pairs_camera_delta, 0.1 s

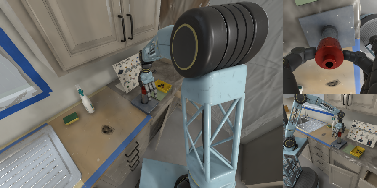R 30 -31 820, 0 72 69, 57 57 -59, 49, tips 0 -38 162, 30 94 177, 0 34 160, -30 95 176. Base. Head 10 44. Camera 1640, 0 -72 -70

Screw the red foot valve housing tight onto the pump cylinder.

position x=+1 y=+1 z=+1 rotation rx=+0.0 ry=+11.1 rz=+10.7 grip=-1 thumb thumb_x=+0 thumb_y=-1 thumb_z=+2 index index_x=+0 index_y=+0 index_z=+0 middle middle_x=+0 middle_y=-1 middle_z=+0 ring ring_x=+0 ring_y=+0 ring_z=+0 | base forward=+0 left=+0 turn_left=+0.0
